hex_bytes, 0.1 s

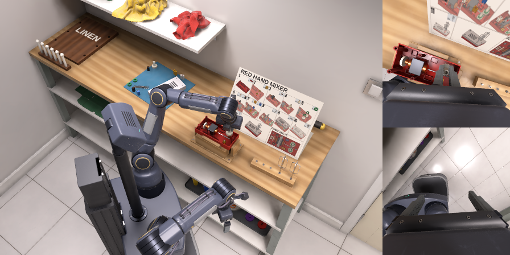R 89 1417 652, 0 100 0, 29 0 -96, 110. L 147 1351 1056, 10 95 28, 94 0 -35, 12. Base. Camera 1484, -2 79 62, 100 2 0

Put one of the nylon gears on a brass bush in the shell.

8008008008008008000007FC80080C800800800EAC800800800
